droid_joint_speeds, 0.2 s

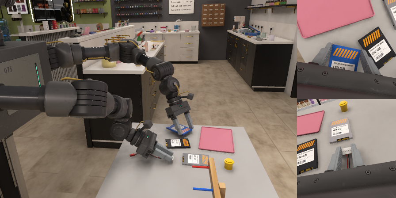R joints 86 -12 -119 79 -70 -59 9, 638 38 22, 87 -3 -50, -3 -100 0, 23. L joints 92 34 -111 77 -42 3 -83, 698 246 29, 38 -30 -87, -62 -78 0, 69. Torso joints 716. Camera 688 -707 524, -15 93 -34, 99 15 -3

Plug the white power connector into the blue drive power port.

[0.14, 0.03, 0.24, 0.23, -0.45, 0.03, 0.26, 1.00, 0.31, -0.02, 0.14, 0.26, -0.40, -0.20, 0.64, 0.46, -0.001]
